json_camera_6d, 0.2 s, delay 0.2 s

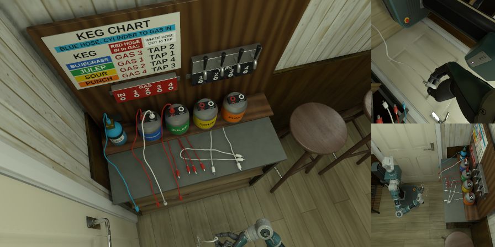R 152 546 1197, -94 -15 32, -19 98 -10, 10, tips 15 34 124, 24 58 125, 7 59 125, -10 43 56, -22 42 51. Base. Camera 2057, 0 -42 -91
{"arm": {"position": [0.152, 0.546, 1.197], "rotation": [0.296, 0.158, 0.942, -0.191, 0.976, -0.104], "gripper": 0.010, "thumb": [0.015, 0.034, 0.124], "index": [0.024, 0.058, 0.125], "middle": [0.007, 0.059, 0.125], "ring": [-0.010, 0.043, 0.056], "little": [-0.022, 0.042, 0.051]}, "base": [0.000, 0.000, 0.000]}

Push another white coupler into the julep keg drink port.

{"arm": {"position": [0.152, 0.546, 1.196], "rotation": [0.295, 0.158, 0.942, -0.191, 0.976, -0.103], "gripper": 0.000, "thumb": [0.017, 0.059, 0.114], "index": [0.021, 0.047, 0.120], "middle": [0.006, 0.045, 0.118], "ring": [-0.010, 0.043, 0.056], "little": [-0.022, 0.042, 0.051]}, "base": [0.000, 0.000, 0.000]}
